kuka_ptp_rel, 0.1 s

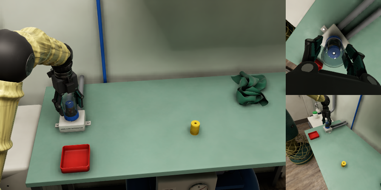R joints 152 2 27 100 -17 -56 145, 699 1 1002, -1 0 -100, 93 -36 0, 70. Torso joints 483. Camera -5 -762 1824, 68 41 -61, 52 -86 0

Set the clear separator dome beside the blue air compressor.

PTP_REL {A1 0.63, A2 -1.12, A3 -1.16, A4 0.13, A5 2.05, A6 0.49, A7 4.49}
